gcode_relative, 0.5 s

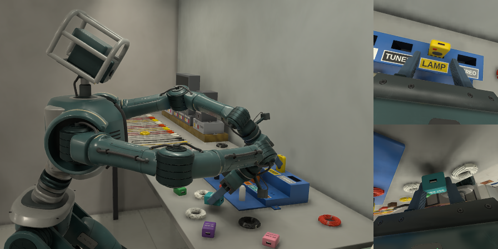R 440 -175 32, -58 32 -75, -48 -88 0, 39. L 665 -11 101, 65 17 -74, 25 -97 0, 64. Base. Camera 271 -1221 463, 7 98 -19, 100 -7 2

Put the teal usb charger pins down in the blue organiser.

T1 G91 G1 X24.4 Y12.4 Z42.9 A-8.8 B-16.2 C10.5 S29.7
T2 G91 G1 X-37.1 Y60.0 Z11.4 A-3.7 B13.0 C13.1 S64.1
